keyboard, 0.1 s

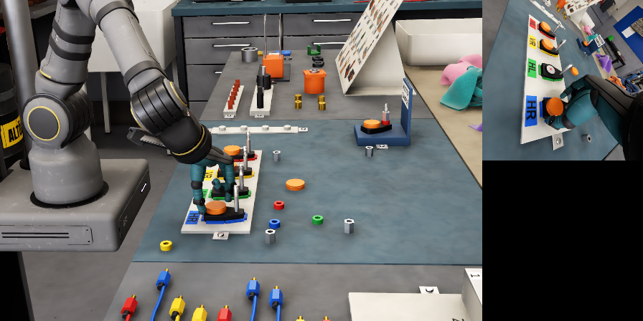R -58 433 926, 0 100 0, 70 0 71, 28, tips 13 11 104, 13 67 105, 5 36 62. Base. Camera 469, -1 37 93, 100 4 0

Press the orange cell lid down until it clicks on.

> a8 s8
